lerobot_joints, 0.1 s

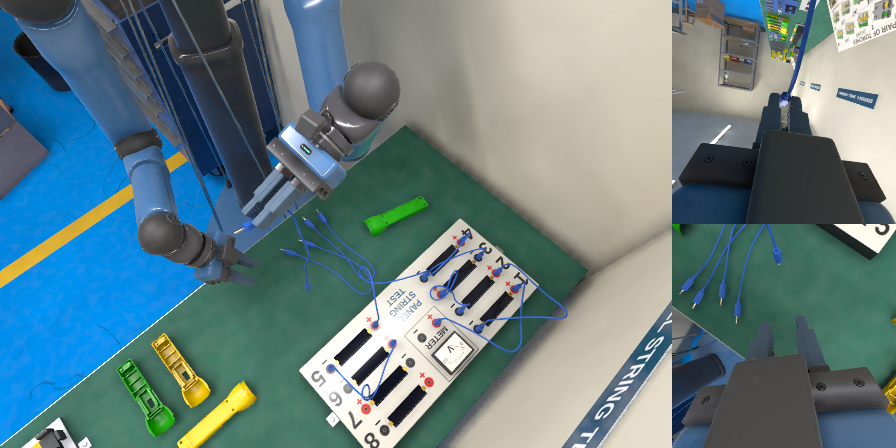R joints -8 0 115 28 -96 -52, 462 -54 151, 20 50 -84, 93 -37 0, 30. L joints -2 31 128 59 -102 161, 530 14 508, 37 -85 -37, 92 40 0, 12. Torso joints 738. Base. Camera 809 32 1011, -41 14 -90, 32 95 -1
{"right_j1.pos": -8.4, "right_j2.pos": 0.0, "right_j3.pos": 114.8, "right_j4.pos": 28.0, "right_j5.pos": -96.0, "right_j6.pos": -52.1, "right_grip.pos": 32, "left_j1.pos": -1.9, "left_j2.pos": 30.9, "left_j3.pos": 127.9, "left_j4.pos": 58.6, "left_j5.pos": -101.7, "left_j6.pos": 160.6, "left_grip.pos": 13, "t1.pos": 737.7, "forward.pos": 0.0, "left.pos": 0.0, "turn_left.pos": 0.0}

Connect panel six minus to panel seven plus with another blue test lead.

{"right_j1.pos": -11.1, "right_j2.pos": 4.6, "right_j3.pos": 105.4, "right_j4.pos": 28.7, "right_j5.pos": -93.8, "right_j6.pos": -57.9, "right_grip.pos": 32, "left_j1.pos": -1.9, "left_j2.pos": 30.9, "left_j3.pos": 127.8, "left_j4.pos": 58.7, "left_j5.pos": -101.7, "left_j6.pos": 160.6, "left_grip.pos": 0, "t1.pos": 737.7, "forward.pos": 0.0, "left.pos": 0.0, "turn_left.pos": 0.0}
